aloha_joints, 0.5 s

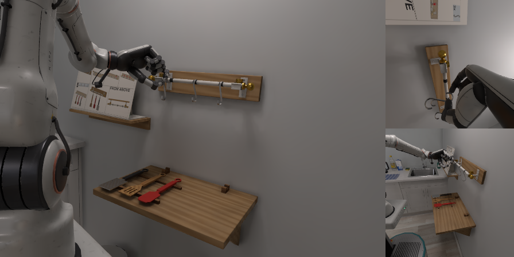R joints -54 10 104 113 -89 -83, 608 278 425, 57 -66 -48, 79 28 55, 11, tips 24 45 155, 25 89 156, 9 64 89, -15 61 80, -31 59 72. Torso joints 574. Base. Camera -42 -453 448, 73 65 -20, 67 -74 7
[-0.934, 0.173, 1.817, 1.970, -1.555, -1.443, 0.08, 0.024, 0.045, 0.155, 0.025, 0.089, 0.156, 0.009, 0.064, 0.089, -0.015, 0.061, 0.080, -0.031, 0.059, 0.072, 0.574, 0.000, 0.000, 0.000]

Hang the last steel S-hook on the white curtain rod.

[-0.932, 0.375, 1.521, 2.082, -1.767, -1.447, 0.00, 0.027, 0.064, 0.146, 0.028, 0.072, 0.148, 0.009, 0.064, 0.089, -0.015, 0.061, 0.080, -0.031, 0.059, 0.072, 0.574, 0.000, 0.000, 0.000]
